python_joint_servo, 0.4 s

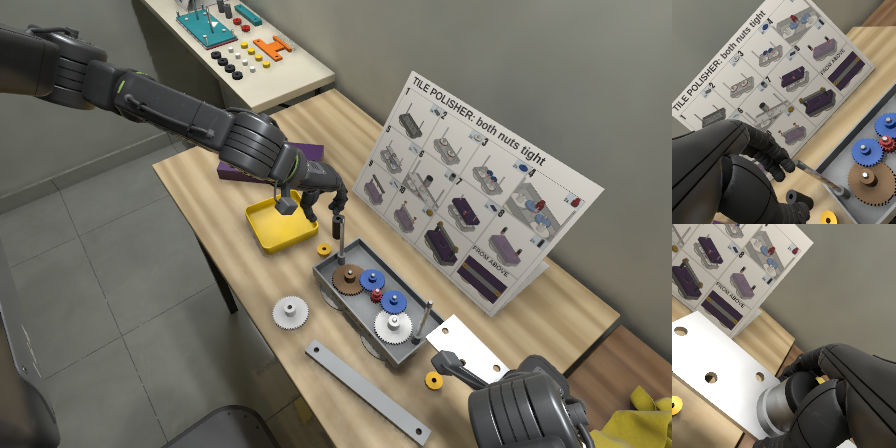R joints 34 61 -66 112 23 -53 65, 473 -254 196, -1 3 -100, 100 0 -1, 50, tips 13 9 105, 20 71 105, 5 72 105, -8 36 47, -18 35 42. L joints 37 43 -71 112 15 -67 65, 466 126 193, -1 0 -100, -99 11 1, 28, tips 13 -19 104, 20 -60 105, 5 -60 105, -9 -34 55, -18 -33 50. Torso joints 941. Base. Camera 213 -239 724, 38 49 -79, 80 -60 0
right.servo_j([0.589, 1.062, -1.149, 1.947, 0.401, -0.929, 1.133])
right.gripper.move(0.050)
right.move_thumb(0.013, 0.009, 0.105)
right.move_index(0.020, 0.071, 0.105)
right.move_middle(0.005, 0.072, 0.105)
right.move_ring(-0.008, 0.036, 0.047)
right.move_little(-0.018, 0.035, 0.042)
left.servo_j([0.646, 0.755, -1.239, 1.957, 0.270, -1.176, 1.143])
left.gripper.move(0.028)
left.move_thumb(0.013, -0.019, 0.104)
left.move_index(0.020, -0.060, 0.105)
left.move_middle(0.005, -0.060, 0.105)
left.move_ring(-0.009, -0.034, 0.055)
left.move_little(-0.018, -0.033, 0.050)
torso.move(0.941)
base.move(0.000, 0.000, 0.000)

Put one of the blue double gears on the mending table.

right.servo_j([0.587, 1.091, -1.148, 1.950, 0.414, -0.909, 1.126])
right.gripper.move(0.035)
right.move_thumb(0.015, 0.039, 0.098)
right.move_index(0.019, 0.055, 0.103)
right.move_middle(0.005, 0.057, 0.102)
right.move_ring(-0.008, 0.036, 0.046)
right.move_little(-0.018, 0.035, 0.043)
left.servo_j([0.633, 0.366, -1.278, 1.466, 0.099, -1.107, 1.248])
